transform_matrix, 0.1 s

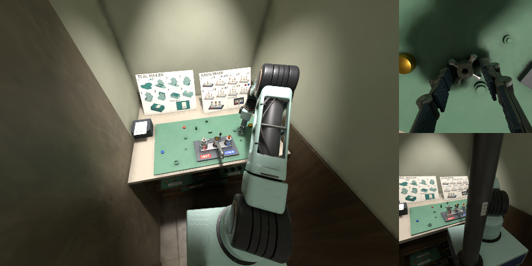R 597 -210 41, 0 0 -100, -79 61 0, 48. Base. Camera -2 129 712, 66 -5 -75, -8 -100 0
matrix: -0.613 -0.790 0.001 0.597 -0.790 0.613 0.001 -0.210 -0.001 0.000 -1.000 0.041; gripper: 0.048
base: 0.000 0.000 0.000

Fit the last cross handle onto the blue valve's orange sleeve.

matrix: -0.611 -0.792 0.003 0.597 -0.792 0.611 0.000 -0.210 -0.002 -0.002 -1.000 0.036
